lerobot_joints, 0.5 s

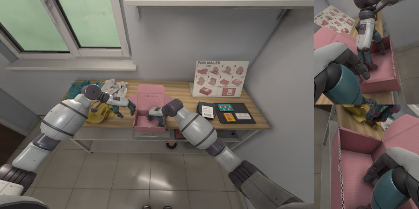R joints 35 23 -42 101 40 -66 -13, 593 24 783, -1 0 -100, 55 83 0, 57, tips 22 19 153, 30 97 155, 6 95 154. L joints 32 43 -23 103 80 -74 -44, 584 212 882, -5 -12 -99, -33 94 -10, 46, tips 21 -25 153, 30 -91 155, 6 -92 155. Torso joints 540. Base. Head 1 50. Camera 140 1 1514, 64 1 -76, 2 -100 0
{"right_j1.pos": 35.3, "right_j2.pos": 22.9, "right_j3.pos": -42.1, "right_j4.pos": 101.2, "right_j5.pos": 40.4, "right_j6.pos": -65.6, "right_j7.pos": -13.2, "right_grip.pos": 48, "right_thumb_x.pos": 21.6, "right_thumb_y.pos": 19.2, "right_thumb_z.pos": 153.3, "right_index_x.pos": 29.8, "right_index_y.pos": 97.1, "right_index_z.pos": 154.7, "right_middle_x.pos": 6.0, "right_middle_y.pos": 95.3, "right_middle_z.pos": 154.5, "left_j1.pos": 32.0, "left_j2.pos": 42.6, "left_j3.pos": -22.9, "left_j4.pos": 103.4, "left_j5.pos": 80.0, "left_j6.pos": -73.8, "left_j7.pos": -44.3, "left_grip.pos": 39, "left_thumb_x.pos": 21.4, "left_thumb_y.pos": -24.5, "left_thumb_z.pos": 153.4, "left_index_x.pos": 29.7, "left_index_y.pos": -91.1, "left_index_z.pos": 154.6, "left_middle_x.pos": 6.0, "left_middle_y.pos": -91.8, "left_middle_z.pos": 154.6, "t1.pos": 540.0, "forward.pos": 0.0, "left.pos": 0.0, "turn_left.pos": 0.0, "pan.pos": 1.1, "tilt.pos": 50.0}

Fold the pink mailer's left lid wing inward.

{"right_j1.pos": 35.8, "right_j2.pos": 22.6, "right_j3.pos": -43.1, "right_j4.pos": 100.0, "right_j5.pos": 39.8, "right_j6.pos": -67.1, "right_j7.pos": -13.3, "right_grip.pos": 44, "right_thumb_x.pos": 20.6, "right_thumb_y.pos": 21.1, "right_thumb_z.pos": 153.3, "right_index_x.pos": 31.6, "right_index_y.pos": 91.2, "right_index_z.pos": 154.8, "right_middle_x.pos": 5.1, "right_middle_y.pos": 97.3, "right_middle_z.pos": 154.5, "left_j1.pos": 23.4, "left_j2.pos": 42.8, "left_j3.pos": -14.1, "left_j4.pos": 105.2, "left_j5.pos": 82.2, "left_j6.pos": -63.8, "left_j7.pos": -32.0, "left_grip.pos": 39, "left_thumb_x.pos": 21.3, "left_thumb_y.pos": -23.8, "left_thumb_z.pos": 152.8, "left_index_x.pos": 29.9, "left_index_y.pos": -91.7, "left_index_z.pos": 154.4, "left_middle_x.pos": 6.1, "left_middle_y.pos": -92.6, "left_middle_z.pos": 155.4, "t1.pos": 539.0, "forward.pos": 0.0, "left.pos": 0.0, "turn_left.pos": 0.0, "pan.pos": 1.1, "tilt.pos": 49.9}
